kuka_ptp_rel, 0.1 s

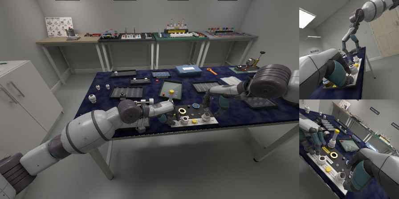R joints 141 77 -113 123 69 -49 34, 662 -326 92, 0 0 -100, 94 34 0, 44, tips 21 26 153, 34 90 154, 9 90 155. L joints 78 35 -60 114 69 -33 -2, 639 -141 37, 5 -58 -81, -41 73 -55, 0, tips 22 -43 153, 24 -73 155, 9 -54 93. Torso joints 307. Base. Head -1 40. Camera 254 -2 506, 76 -2 -65, -2 -100 0

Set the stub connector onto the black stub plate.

R: PTP_REL {A1 -0.91, A2 -0.49, A3 -0.10, A4 0.24, A5 -1.04, A6 0.43, A7 0.95}
R: GRIP(44.3)
L: PTP_REL {A1 0.01, A2 0.00, A3 -0.01, A4 -0.03, A5 0.06, A6 0.02, A7 -0.05}
L: GRIP(21.0)
L: SET_thumb({thumb_x 0.0, thumb_y -0.9, thumb_z 0.1})
